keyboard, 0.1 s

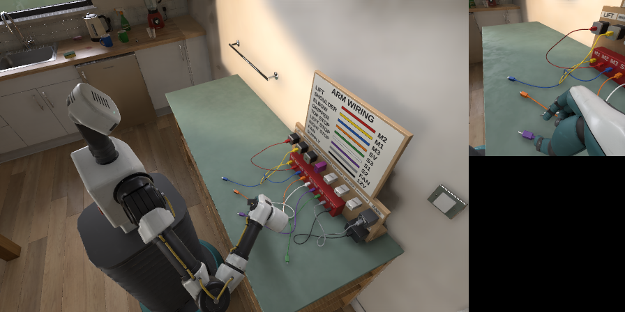R 12 945 590, -55 81 20, 34 0 94, 15, tips 15 25 125, 15 68 126, 6 43 74, -10 40 66, -21 39 60. Base. Camera 1039, -5 72 69, 100 6 0

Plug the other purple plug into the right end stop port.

> a8 f15 w5
